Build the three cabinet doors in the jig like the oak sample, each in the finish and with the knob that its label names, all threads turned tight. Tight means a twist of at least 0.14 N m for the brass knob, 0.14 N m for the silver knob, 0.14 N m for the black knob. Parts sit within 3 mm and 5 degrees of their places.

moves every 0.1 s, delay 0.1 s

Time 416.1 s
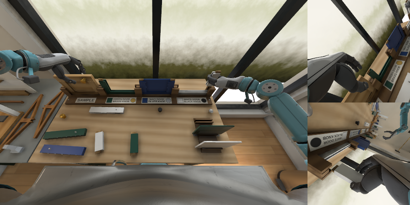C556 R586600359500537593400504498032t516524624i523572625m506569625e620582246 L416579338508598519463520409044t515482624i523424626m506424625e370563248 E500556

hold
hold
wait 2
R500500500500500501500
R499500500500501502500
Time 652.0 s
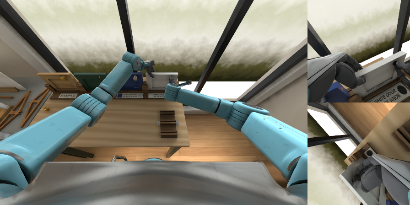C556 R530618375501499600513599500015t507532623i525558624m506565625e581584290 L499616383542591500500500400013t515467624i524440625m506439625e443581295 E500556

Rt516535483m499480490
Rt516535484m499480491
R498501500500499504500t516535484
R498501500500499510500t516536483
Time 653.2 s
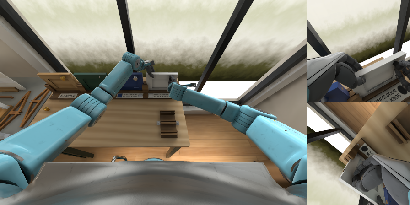C556 R530618374501500600491600500014t517532624i523558624m505565625e586585287 L498616383542591500500500400013t514467624i524440625m506439625e443581295 E500556

R498498501501499499500t490484505i501504501m500508503
R500499501500500497500t490480506i501503501m500513505
R500499501500500497500t490482505i501504501m500512504
R498498501500500497500t490486503i501504501m500507501 Lt503474489
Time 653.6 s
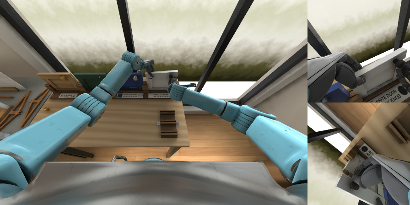C556 R530619374501500600492600500003t522542621i523558624m505561624e585585287 L498615384543591500501500400013t514467624i524440625m506439625e443581296 E500556

R498498501501499496500t490489501i500504500m500505500
R497498501501499496500t490482501i500509500m500508500
R497498500t491481501i500509500m501505500
R497498494500499505500t491481501m501502500
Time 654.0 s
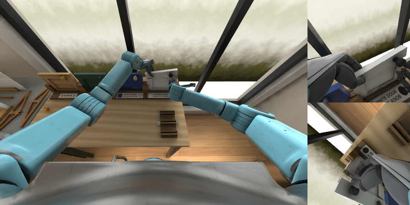C556 R530619374501500600497600500019t519532623i524563625m505569625e585585287 L498615384542591500501500400013t514467624i524440625m506439625e442581296 E500556

R497498487500499514500t492485501
R498499484500500526500t492487501i500502501
R498500484500500537500
R500501485500500543500t500501500 L502502500500500500500
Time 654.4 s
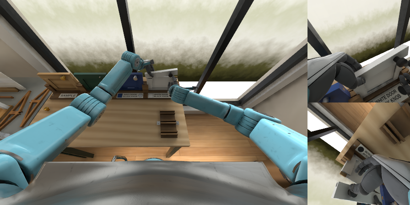C556 R529618370500500600477597500040t512516624i524571625m506572625e590587283 L498616383542591500500499400013t514468624i524440625m506440624e443581296 E500556

R500500485500500544500t504508500
R501500486500500539500t505509500
R501500489501499530500
R500500494501499517500t502503500 Lt505473490i497514494m500512495
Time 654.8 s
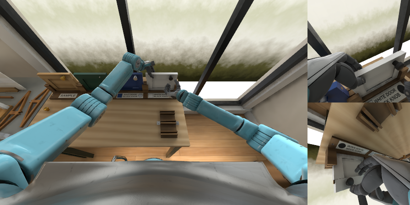C556 R529618363501501600426567500038t513519624i524572626m506572625e598593269 L499617383542591500500499400013t514468624i524440625m506440624e443581295 E500556

Rt501502500
hold
R500500500500500500500
R500500500
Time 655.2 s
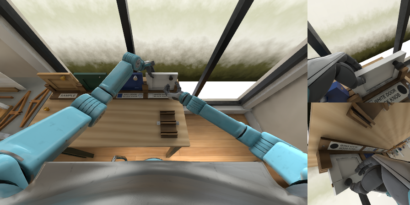C556 R529618362500500600416554500034t515522624i524572626m506572625e599595265 L499617383542591500500499400013t515468624i524440625m507440624e443581295 E500556

hold
L501499500
L502499500
L503499500
hold
L501500500
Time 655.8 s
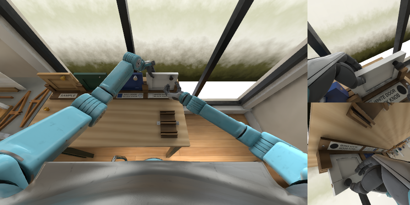C556 R529618362500500600416555500034t515522624i524572626m506572625e599595265 L499617383542591500500499400013t515468624i524440625m507440624e443581295 E500556

L500501500
hold
hold
hold
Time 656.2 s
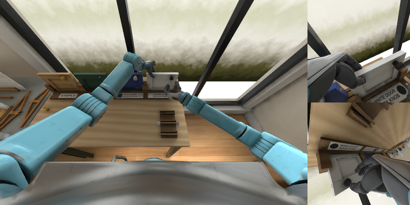C556 R529618362500500600416555500034t515522624i524572626m506572625e599595265 L500617383542591500500499400013t515468624i524440625m507440624e444581295 E500556

R498500500497503504500t500498500i500502500m500502500 Lt502486496i499507498m499506498
R497499500494507509500 Lt499500500i500501500m500501500
R494497499489512516500 Lt500501500i500499500m500499500
R492496499485517522500 Lt500501500i500498500m500498500
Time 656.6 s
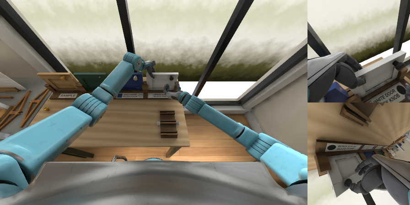C556 R529618362507506600412547503037t515521624i524573626m506573625e597596264 L500617383542591500500499400016t514470625i524439626m506439625e444581295 E500556

R491496500482520525500 Lt501501500i500497500m500498500
R491496501481521527500 L499499500t501502500i500497500m500497500
R492495501481522528500 L497495500t501504500i500496500m500496500
R492495501481522528500 L495490500t500503500
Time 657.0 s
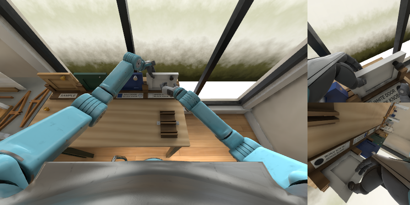C556 R526618362526538589404515522038t515520624i524573626m506574625e585603262 L500616383542591500500499400021t515472625i524436625m507436625e444581295 E500556

R493495501481521527500e468506503 L491483500500500501500t500501500
R494496501481521527500e484497513 L485478498
R494495502481521527500e494492519 L476477493502502502500
R494496502481522528500e498490520 L466481486503504504500
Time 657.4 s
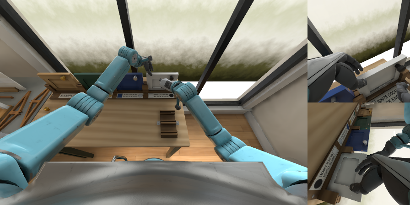C556 R523617361528571564415488551038t515520624i524573626m506574625e573606264 L494609382541591500500500400025t515474625i524434626m506434625e440580296 E500556

R495496502481522528500e500490519 L456485479504505506500
R496497502481521527500e501490517 L449489475505506507500
R493498501481518526500e500491515 L447492473505507507500
R487498500482514523500e502488517 L447492472505507507500
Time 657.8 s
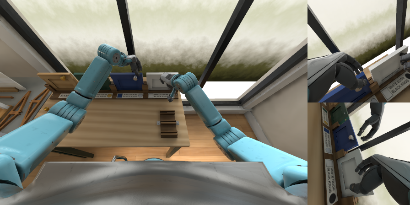C556 R520617361510593535443477579038t515520624i524573626m506574625e573602272 L475603374533594504492507401025t515473625i524434626m506434625e424584291 E500556

R474498497485503514500e500484522 L446492472505507508500
R459498494488491506500e497478529 L446492472505507508500
R446499492490481500500e490472535 L446492472505507508500
R439500491492475496500e476471534 L446492473505507508500
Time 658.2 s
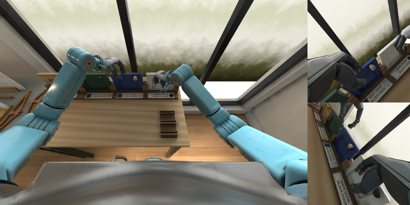C556 R506616358494599514445485582038t515520624i524573626m506574625e572595281 L452599362523597509482514403025t515473625i524434626m506434625e403585279 E500556

R438500490493472494500 L445492473505507507500
R442499489494474494500 L446492472505507507500e456478460
R456499492495480496500 L448492473505507507500
R471499495497487498500e476483510 L453492476504506507500
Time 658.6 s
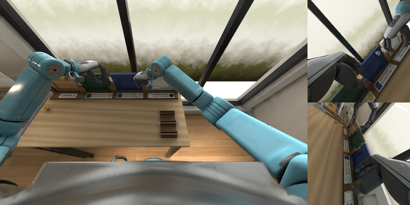C556 R482616354499600502418498557038t515520624i524573626m506574625e559583294 L429596351513598515470519406025t515473625i524434626m506434625e385579263 E500556

R486500498499493500500e490490506 L465494482503504505500
R496500499500498500500 L477496488502503504500
L489498494
hold
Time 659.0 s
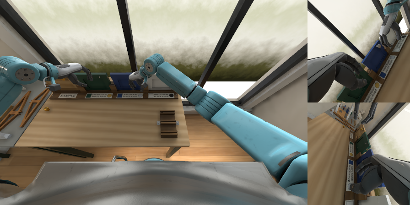C556 R477616353500600500413500550038t515520624i524573626m506574625e552578296 L416594344507598519463521409025t515473625i524434626m506434625e374570250 E500556

L499500500500500500500
hold
hold
B500502500
B500507500
